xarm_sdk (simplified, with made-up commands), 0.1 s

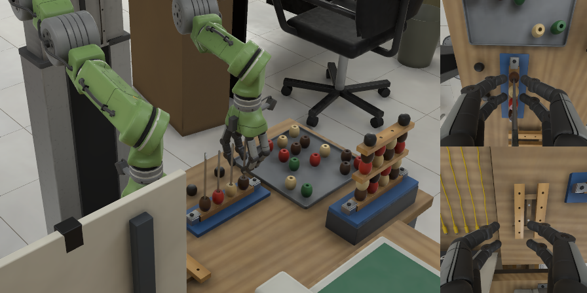R 554 -272 127, 0 0 -100, -1 100 0, 46, tips 18 -31 146, 18 31 147, -18 31 147, -18 -31 147. L 469 63 104, 0 0 -100, 100 1 0, 22, tips 18 19 147, 18 -19 147, -18 -19 147, -18 19 146. Base. Camera 1361 -853 1019, -60 57 -57, 67 74 3
right.set_servo_cartesian([554.1, -271.8, 127.0, 179.7, 0.0, -179.4])
right.set_gripper_position(307)
right.move_thumb(18.4, -30.7, 146.3)
right.move_index(18.4, 30.8, 146.5)
right.move_middle(-18.4, 30.8, 146.5)
right.move_ring(-18.4, -30.7, 146.5)
left.set_servo_cartesian([469.2, 62.9, 103.7, 179.8, -0.1, 90.5])
left.set_gripper_position(146)
left.move_thumb(18.4, 18.9, 146.7)
left.move_index(18.4, -18.8, 146.8)
left.move_middle(-18.4, -18.6, 146.7)
left.move_ring(-18.4, 18.8, 146.5)
base.move(0.0, 0.0, 0.0)

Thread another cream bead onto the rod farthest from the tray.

right.set_servo_cartesian([553.9, -271.6, 127.1, 179.8, 0.0, -179.4])
right.move_thumb(18.4, -30.5, 146.3)
right.move_index(18.4, 31.4, 147.2)
right.move_middle(-18.4, 31.4, 147.2)
right.move_ring(-18.4, -31.1, 147.2)
left.set_servo_cartesian([469.6, 63.2, 108.1, 179.8, -0.1, 90.5])
left.set_gripper_position(148)
left.move_thumb(18.4, 19.1, 146.7)
left.move_index(18.4, -18.9, 146.8)
left.move_middle(-18.4, -17.9, 146.5)
left.move_ring(-18.4, 19.1, 146.6)
